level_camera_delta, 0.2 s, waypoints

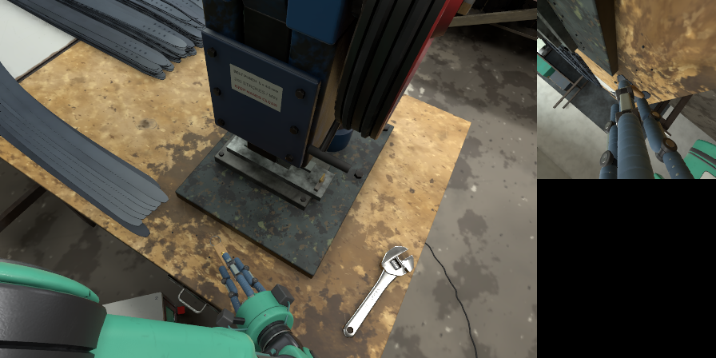R -60 767 218, -47 43 77, 22 90 -36, 28. Camera 858, 3 86 51, 100 -4 0

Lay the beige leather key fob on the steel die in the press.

R502488522500521500494
